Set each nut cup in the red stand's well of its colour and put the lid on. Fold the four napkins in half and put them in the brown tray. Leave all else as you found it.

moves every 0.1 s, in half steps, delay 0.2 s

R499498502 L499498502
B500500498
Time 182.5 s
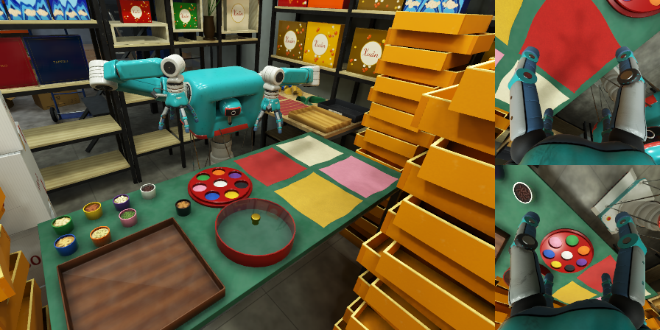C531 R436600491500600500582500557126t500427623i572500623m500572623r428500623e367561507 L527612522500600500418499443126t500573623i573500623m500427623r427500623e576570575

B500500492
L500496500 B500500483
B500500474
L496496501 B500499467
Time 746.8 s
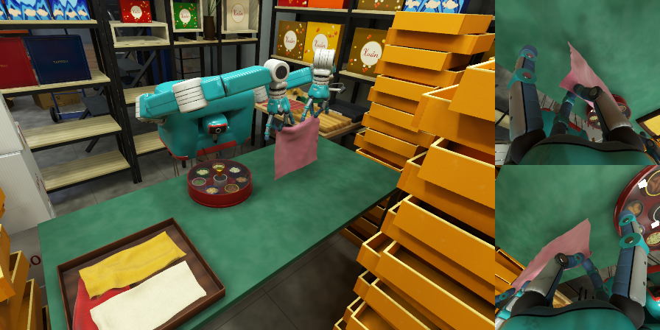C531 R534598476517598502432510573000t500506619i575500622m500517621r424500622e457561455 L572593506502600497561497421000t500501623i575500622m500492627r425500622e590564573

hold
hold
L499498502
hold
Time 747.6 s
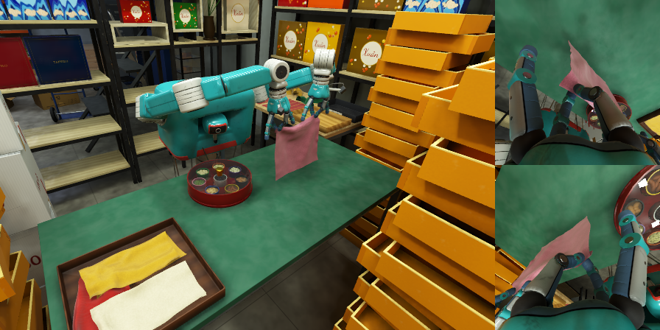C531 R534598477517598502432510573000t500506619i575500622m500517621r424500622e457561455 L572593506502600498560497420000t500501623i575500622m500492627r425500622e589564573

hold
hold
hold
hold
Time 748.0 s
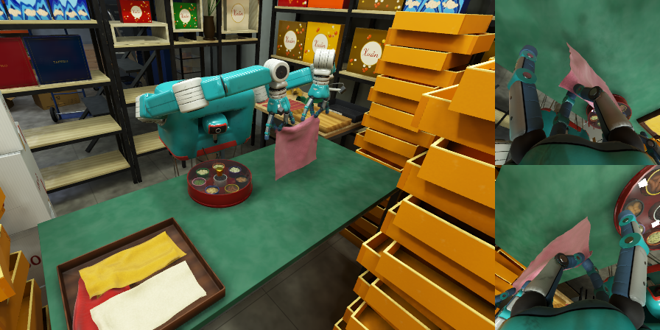C531 R534598477517598502432510573000t500506619i575500622m500517621r424500622e457561455 L572593506502600498560497420000t500501623i575500622m500492627r425500622e589564573

hold
hold
hold
hold
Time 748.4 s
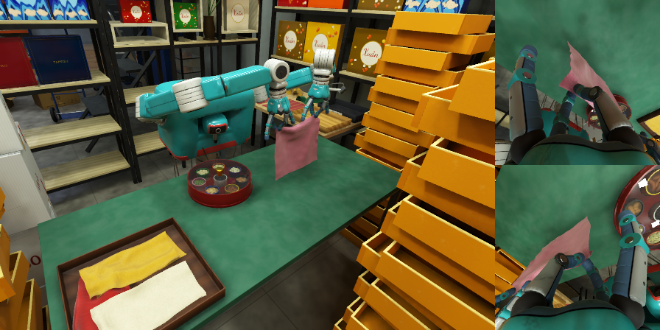C531 R534598477517598502432510573000t500506619i575500622m500517621r424500622e457561455 L572593506502600498560497420000t500501623i575500622m500492627r425500622e589564573

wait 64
R499494502 Le497492505
R499492502
R499490502 L499494502e495488506
R499486502 Le495486506
R498484501 L501494502
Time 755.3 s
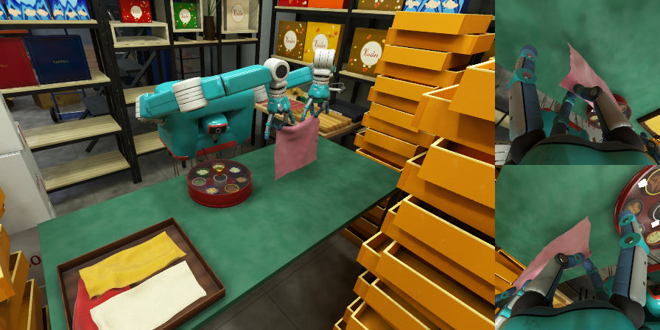C531 R534597477517598502432510573000t500506619i575500622m500517621r424500622e457561455 L572593506502600498560497420000t500501623i575500622m500492627r425500622e589563574

R498484501
R500486500 L501496502
R501486502
R499490502 L499494502
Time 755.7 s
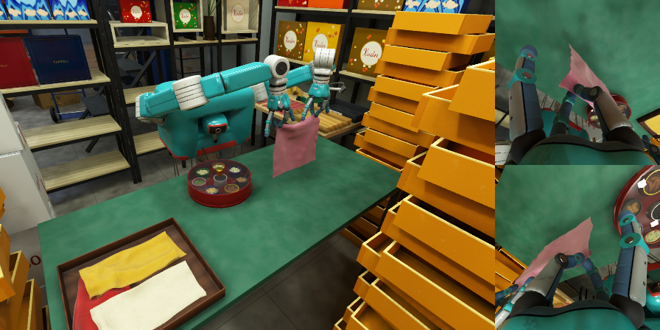C531 R533594476517598502432510573000t500506619i575500622m500517621r424500622e457559455 L572592506502600498560497420000t500501623i575500622m500492627r425500622e588561574

hold
R498496501 L498496501
hold
R499496502
hold
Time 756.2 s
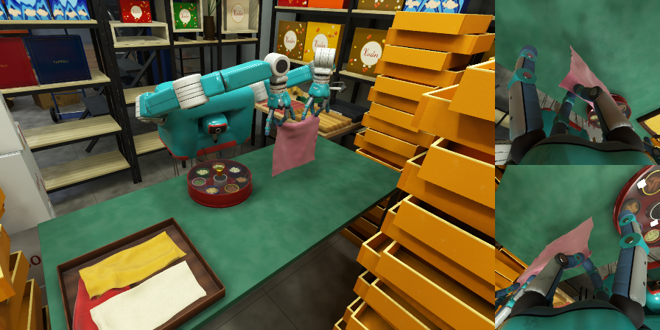C531 R534593476517598502432510573000t500506619i575500622m500517621r424500622e457559456 L572592506502600498560497420000t500501623i575500622m500492627r425500622e588561574

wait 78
R498504501 L496504501
R496510499 L496510499
R496518495498500499500 L497518497
R498524492 L496524493498500499500
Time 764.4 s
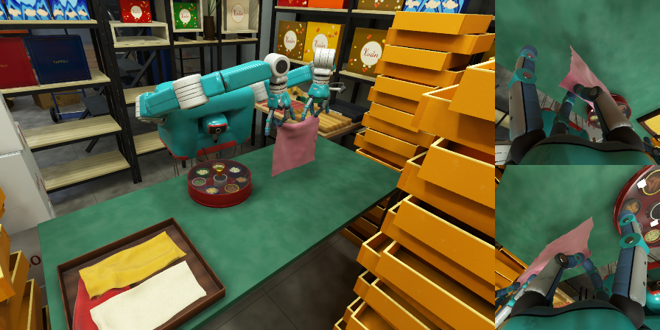C531 R533594476517598502432510573000t500506619i575500622m500517621r424500622e457559456 L572593506502600498560497420000t500501623i575500622m500492627r425500622e588561574

R500524492496500499500 L500526492
R503524489496502499500 L503524491498500499500
R508522485495502497500t500519483m500469478 L508522485497500497500
R511518482495502497500 L511518482497500497500
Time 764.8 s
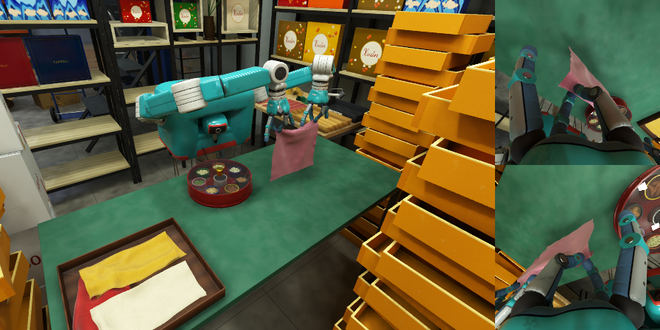C531 R533599474518598500432512573000t500506619i575500622m500517621r424500622e457561454 L572598504502600496560496420000t500501623i575500622m500492627r425500622e589563574

R515516479495502497500 L515518479495500497500
R516516478494502495500 L516516478495500497500
R516516478494502495500 L516516478494500495500
R515516481493500498500 L513518479494500495500
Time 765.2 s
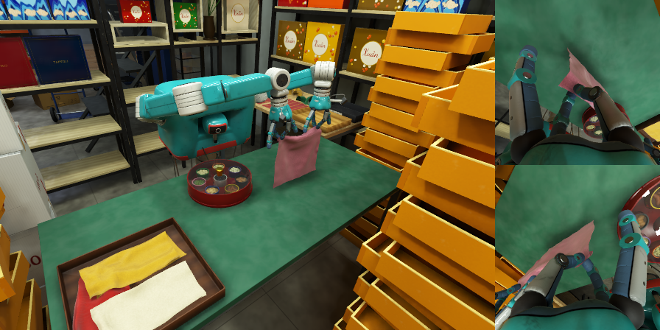C531 R536604470520598496434516573000t500506619i575500622m500517621r424500622e457563453 L575603499504600494560492421000t500501623i575500622m500492627r425500622e590565572

R514518483493500498500 L514520483495500497500
R514520483494500495500 L516520485495500497500
R516520483494500495500 L514520483495500497500
R516520485494500495500 L514522483494500495500
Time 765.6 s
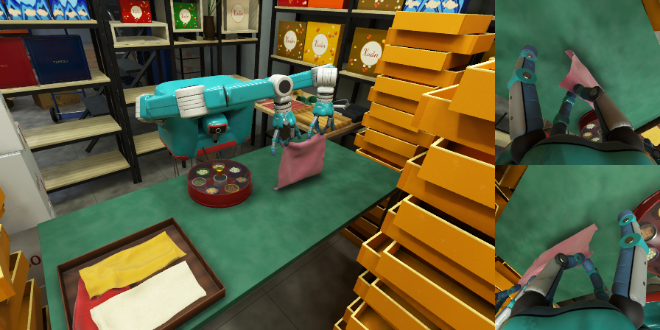C531 R540608465522597492435521573000t500506619i575500622m500517621r424500622e459566453 L578608495507599490560488421000t500501623i575500622m500492627r425500622e590567570

R514520485495502497500 L514522485
R514520483495502497500 L514520485495500497500
R514520483494500495500 L514520483495500497500
R514520485494500495500 L514520485495502497500
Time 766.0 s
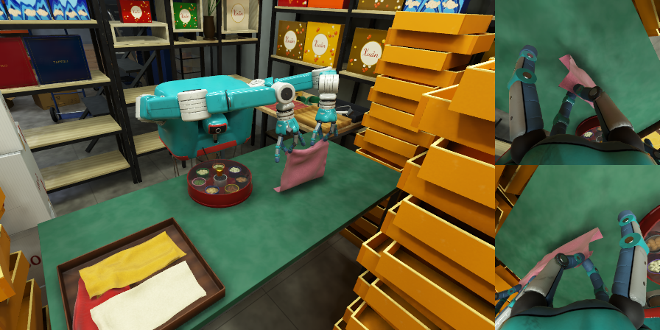C531 R543613461524596488436525573000t500506619i575500622m500517621r424500622e460568453 L582613491509599487560484421000t500501623i575500622m500492627r425500622e591570569

R514520483494502495500 L512522486496502495500
R512522484494502495500 L512522484
R512522484494500495500 L514522483495500497500
R512522486494500495500 L514522485495500497500
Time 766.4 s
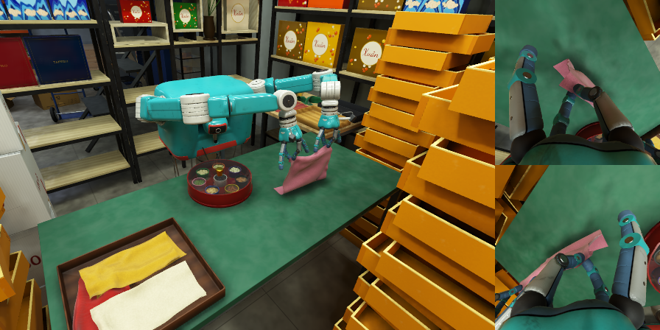C531 R547619457527595484437530572000t500506619i575500622m500517621r424500622e461571454 L585618487512598484559480421000t500501623i575500622m500492627r425500622e591573568

R514522485494502495500 L513522488495500497500
R512522486494502495500 L510522484495502497500
R512522484494502495500 L512522484497502497500
R512522484494500495500 L514524485497500497500
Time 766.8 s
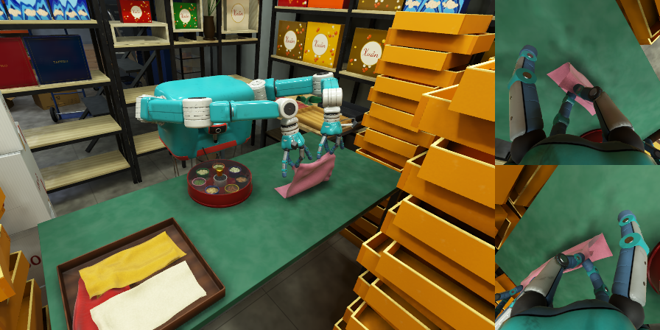C531 R550624454529593480439535571000t500506619i575500622m500517621r424500622e462574454 L588623484513597481558477422000t500501623i575500622m500492627r425500622e592576566

R512522486494500495500 L512524486494500495500
R512522486494502495500 L510522484
R512522486 L512522486497502497500e498508488
R512522484495502497500 L512522486495502497500e499508490
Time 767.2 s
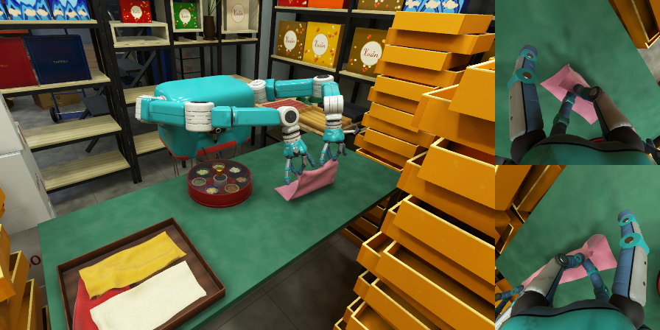C531 R553630450532592476440539570000t500506619i575500622m500517621r424500622e463578454 L591629480515596478557473422000t500501623i575500622m500492627r425500622e592579564

R512522486494500495500 L512522484494502495500e499510490
R512522486494500495500 L512524486
R510522484494502495500 L511524486497500497500
R510522484495502497500 L511524486495500497500
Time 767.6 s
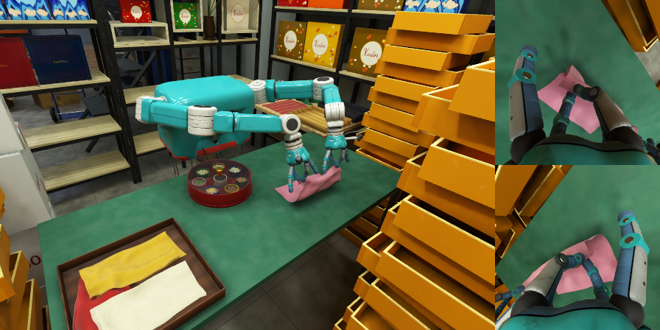C531 R555635446534590473442543569000t500506619i575500622m500517621r424500622e465581455 L594635476517595475556470423000t500500623i575500622m500492627r425500622e592581562

R511520488495500497500 L511522486495500497500
R511520488495500497500 L509520487497502497500
R507516489497502497500 L507516489497502497500
R506512492497502497500 L506512492
